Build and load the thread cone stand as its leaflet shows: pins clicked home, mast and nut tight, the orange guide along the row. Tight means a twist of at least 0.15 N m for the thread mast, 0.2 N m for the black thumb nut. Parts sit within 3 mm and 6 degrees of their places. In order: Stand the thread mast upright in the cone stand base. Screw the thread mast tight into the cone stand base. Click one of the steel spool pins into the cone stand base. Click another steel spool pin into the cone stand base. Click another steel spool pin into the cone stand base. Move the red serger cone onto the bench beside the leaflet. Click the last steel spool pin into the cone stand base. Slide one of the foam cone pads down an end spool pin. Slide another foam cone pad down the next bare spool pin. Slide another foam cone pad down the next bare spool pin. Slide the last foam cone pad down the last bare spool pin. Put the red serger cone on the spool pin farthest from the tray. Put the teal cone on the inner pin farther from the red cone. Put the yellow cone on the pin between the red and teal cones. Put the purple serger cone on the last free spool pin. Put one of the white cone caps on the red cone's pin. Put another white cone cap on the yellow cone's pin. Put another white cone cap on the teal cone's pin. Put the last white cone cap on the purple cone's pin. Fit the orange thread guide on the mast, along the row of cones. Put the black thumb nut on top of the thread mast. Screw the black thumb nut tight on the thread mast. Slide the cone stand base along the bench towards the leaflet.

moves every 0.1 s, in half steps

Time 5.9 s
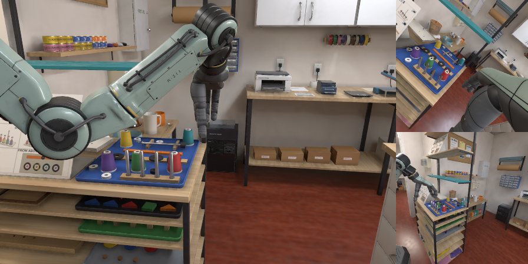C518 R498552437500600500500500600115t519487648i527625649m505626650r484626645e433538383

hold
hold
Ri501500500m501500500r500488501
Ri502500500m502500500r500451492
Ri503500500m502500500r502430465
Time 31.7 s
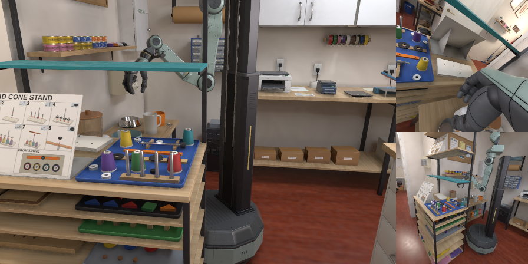C518 R420564630500600500422500438040t519527649i531585650m508586650r487548580e507559668

B512501527
R500500502 B511501525
B510501523
B508501519
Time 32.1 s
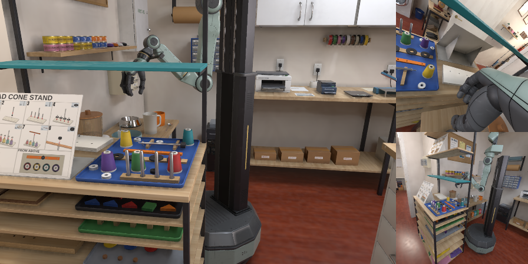C518 R420564619500600500427500432040t519527649i531585650m508586650r487548580e504559664

B506501516
R500498502 B505501514
B504501511
B503501508
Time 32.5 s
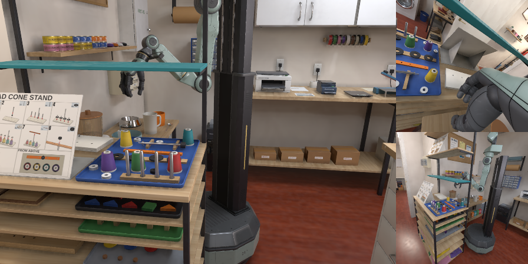C518 R420564614500600500430500429040t519527649i531585650m508586650r487548580e502559661

B502501505
hold
hold
hold
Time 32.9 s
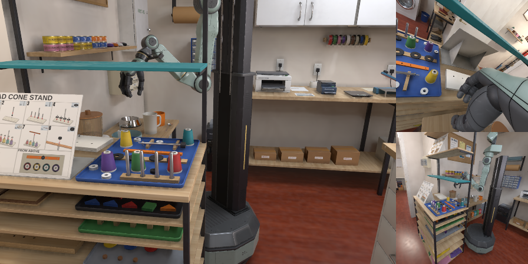C518 R420564612500600500430500428040t519527649i531585650m508586650r487548580e502559661

R509498485498496500500t500504500i500497500m500497500 B500500500
R520498468498490500500t500506500i500495500m500495500
R532498451496484498500
R541496436494478498500t500504500i500495500m500495500
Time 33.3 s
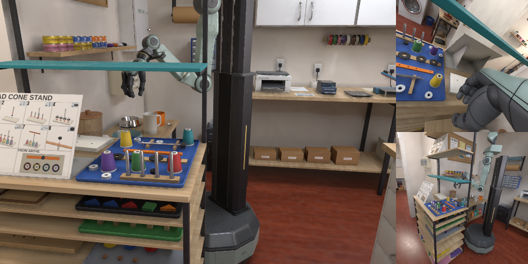C518 R425564606500600498436499423031t520532649i531581650m508581650r487548580e502559660

R543494432494478498500t500501500i500498500m500499500
R541494436492480497500t500507498i499497499m500497499r500500499
R532496449494484496500t500501500i500499500m500499500r500501500
R519498466496488498500t500502500m500499500r500501500
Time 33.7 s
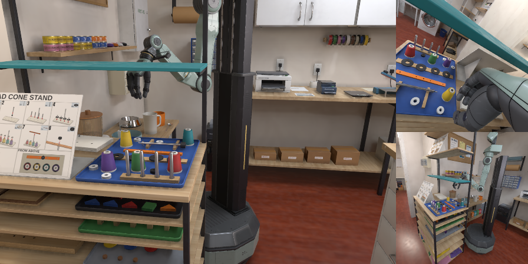C518 R433563592502600494448496415023t520536648i530578649m508578649r487548579e502559659

R509500483t501511497i499494499m500494498r500500498
R504500496t500499500i500499500m500499500r500499500
Rt500503500i500498500m500499500
Rt501509498i500496499m499496499r500500498
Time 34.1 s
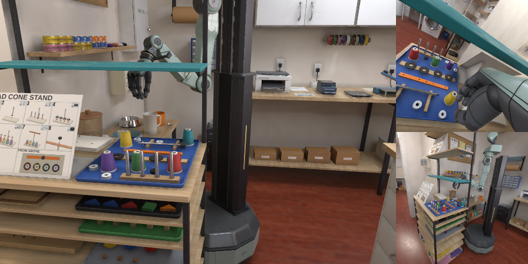C518 R435563590503600493450496413018t520539648i530575649m508576649r487548579e502559659

Rt500499500i500501500m500500501r500501500
R500508500t499494502i500503501m500502501r500500501e502508502
R500520500e502520502
R500534500e502532502
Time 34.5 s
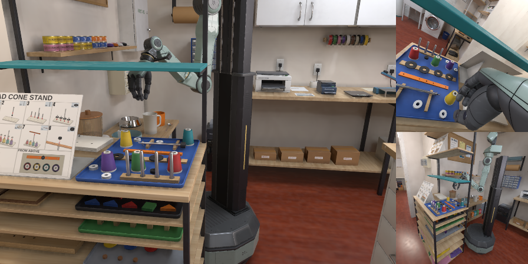C518 R435565590503600493450496413021t519537649i530577650m508576650r487548580e502561659

R500544500e504538504
R500548500e506540504
R498542500e502540502
R500536500e500540500
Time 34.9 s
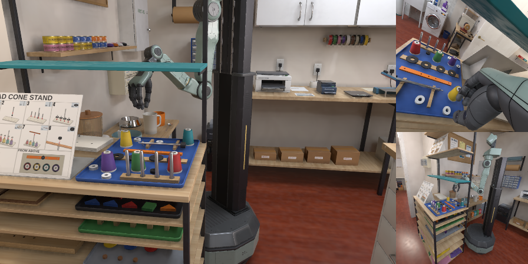C518 R435574590503600493450496413022t519536649i530577650m508577650r487548580e503570659

R500536500e500540500
R500538500e500540500
R500540500e500540500
R500538500e500540500
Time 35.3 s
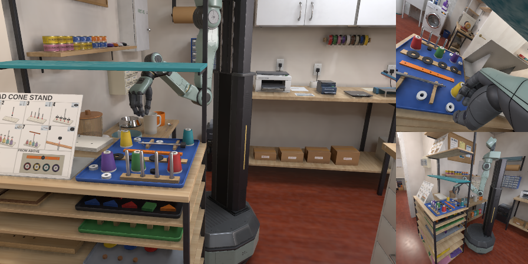C518 R435584590503600493450496413022t519536649i530577650m508577650r487548580e503579659

R500538500e500540500
R500540500e500540500
R500540500e500540500
R500532500e496540498
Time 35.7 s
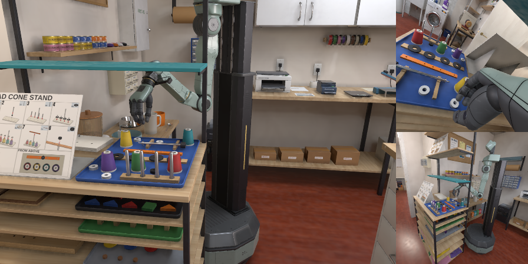C518 R435593590503600493450496413022t519536649i530577650m508577650r487548580e503588659

R500518500e492532495
hold
hold
hold
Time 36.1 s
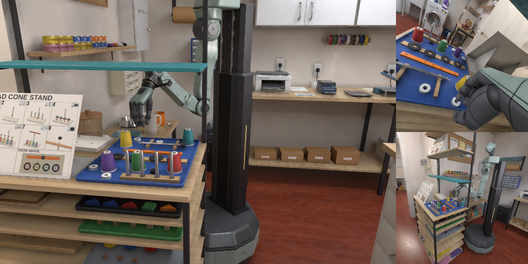C518 R435595590503600493450495414022t519536649i530577650m508577650r487548580e502592659

hold
hold
R511500483498494500500
R523498464496488500500
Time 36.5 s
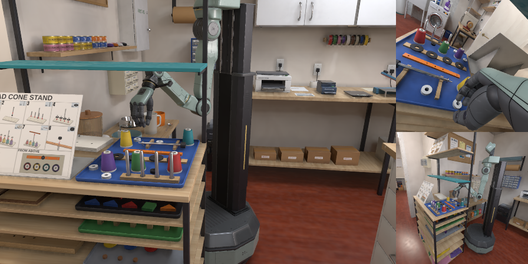C518 R436595588503600493452495413022t519536649i530577650m508577650r487548580e502592659

R535498443494482498500
R546496426492476497500
R551494418492472499500
R553494415492472499500
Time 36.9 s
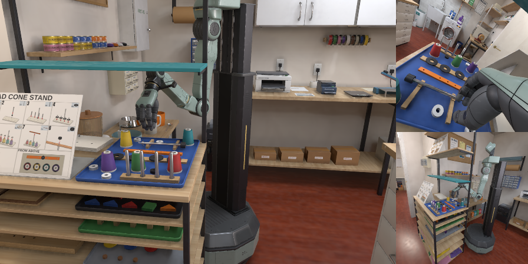C518 R447594571506599489470491405022t519536649i530577650m508577650r487548580e499591655

R551496418490472497500
R546498424490476497500
R532512449494484496500
R514522475496492498500
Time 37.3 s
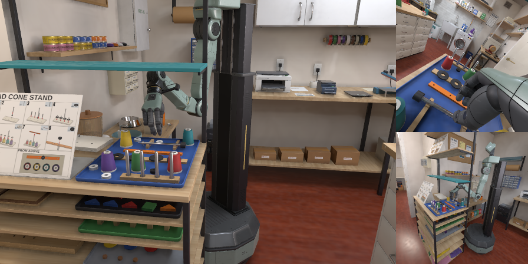C518 R455596557510598486485487402022t519536649i530577650m508577650r487548580e497590650

R505518492
hold
hold
hold
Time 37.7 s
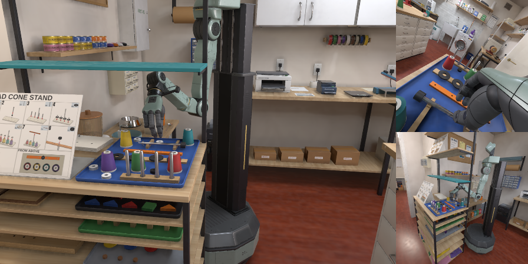C518 R456597556510598485485486402022t519536649i530577650m508577650r487548580e498591650

R500514500
R500526500500498500500
R500534500
R498536500
